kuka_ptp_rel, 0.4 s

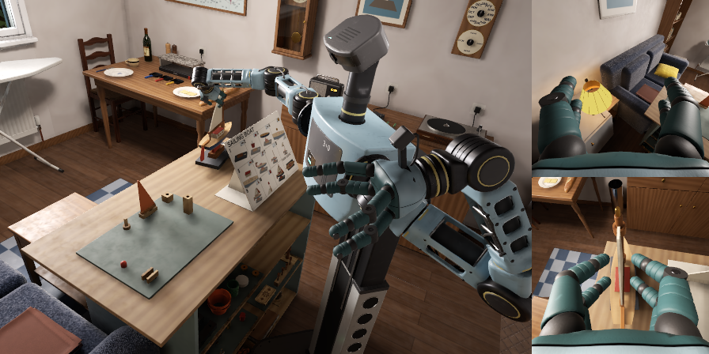R joints 85 92 -92 68 -133 90 14, 272 -799 300, -37 -63 -68, -83 55 -5, 27, tips 19 -21 130, 19 22 131, -19 22 131, -19 -22 131. L joints 116 127 -51 134 -65 72 -79, 306 407 618, 94 -10 -33, -9 -100 2, 112, tips 19 66 131, 19 -66 131, -19 -66 131, -19 66 131. Torso joints 900. Base. Camera 521 777 924, -26 -80 -54, -96 26 8

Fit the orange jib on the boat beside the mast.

R: PTP_REL {A1 -0.04, A2 -0.18, A3 0.11, A4 -0.23, A5 -0.03, A6 0.01, A7 -0.08}
R: GRIP(27.3)
L: PTP_REL {A1 0.03, A2 0.05, A3 -0.05, A4 -0.03, A5 0.02, A6 0.00, A7 -0.08}
